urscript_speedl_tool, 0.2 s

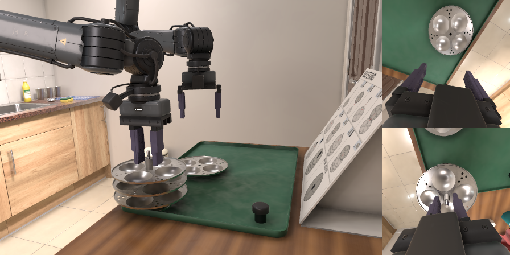R -98 198 607, 0 100 0, 93 0 -36, 32. L 20 157 879, 0 100 1, -99 0 11, 94. Base. Camera 308, -1 22 98, 100 4 0

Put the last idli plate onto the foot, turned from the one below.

speedl(in_tool([0.030, 0.008, -0.124, 0.00, 0.00, -0.04]), a=5) # right
rq_move(60) # right
speedl(in_tool([0.000, 0.000, 0.130, 0.00, 0.00, 0.00]), a=5) # left
rq_move(0) # left
set_base([0.000, 0.000, 0.00])
